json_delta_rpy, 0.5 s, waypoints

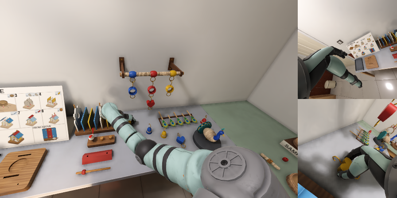R 583 -337 18, 23 -11 -97, -44 -90 0, 42, tips 13 11 104, 18 65 106, 3 66 105. L 391 202 634, 0 0 -100, -100 0 0, 81, tips 13 10 103, 18 -89 104, 3 -89 105. Base. Head -41 31. Camera 119 -59 601, 58 -57 -58, -66 -75 7

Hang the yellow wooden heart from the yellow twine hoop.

{"right": {"position": {"x": -5.1, "y": 0.1, "z": 29.1}, "rotation": {"roll": -0.2, "pitch": -2.4, "yaw": 0.0}, "grip": 0.31, "thumb": {"thumb_x": 1.0, "thumb_y": 12.0, "thumb_z": -1.0}, "index": {"index_x": 0.2, "index_y": -9.3, "index_z": -1.3}, "middle": {"middle_x": -0.1, "middle_y": -5.5, "middle_z": -0.3}}, "left": {"position": {"x": 0.5, "y": -0.1, "z": -0.1}}, "head": {"pan": 0.1, "tilt": 0.0}}
